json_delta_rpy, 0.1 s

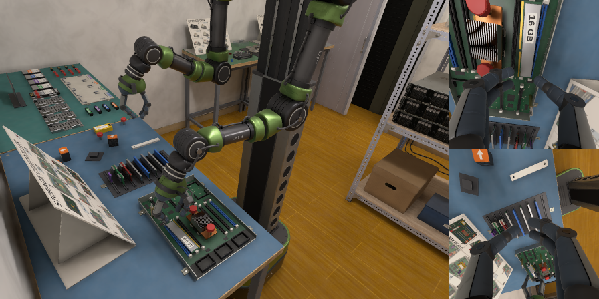R 439 -242 212, -5 2 -100, -94 34 5, 13, tips 0 -16 145, 12 15 147, -12 15 147. L 556 130 69, -3 0 -100, 100 -4 -3, 33, tips 0 25 145, 12 -25 147, -12 -24 146. Base. Camera 877 606 702, -61 -55 -57, -71 70 7

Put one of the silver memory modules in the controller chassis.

{"left": {"position": {"x": 0.0, "y": 0.0, "z": -2.0}}}
